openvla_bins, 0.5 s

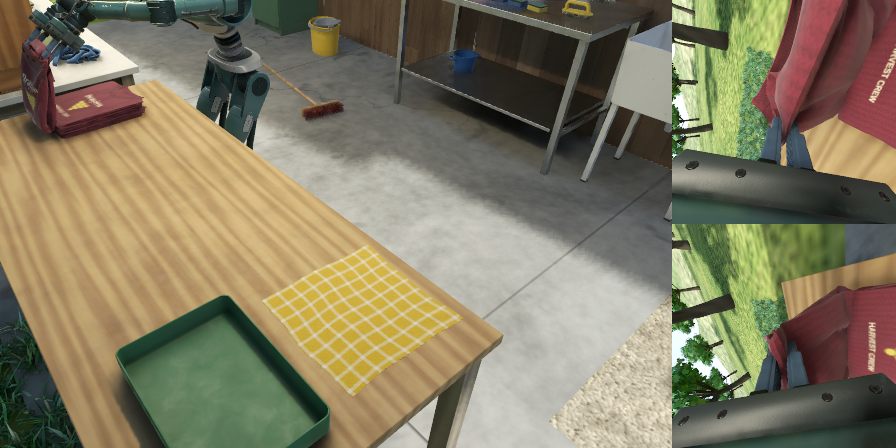R -1122 -656 1860, -62 78 -5, 43 40 81, 9. L -988 -574 1735, -61 79 -6, 44 40 80, 8. Base. Camera 926, 0 -78 -62

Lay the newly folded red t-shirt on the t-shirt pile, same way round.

144 128 146 129 129 126 14 145 128 148 129 128 128 12 128 128 128
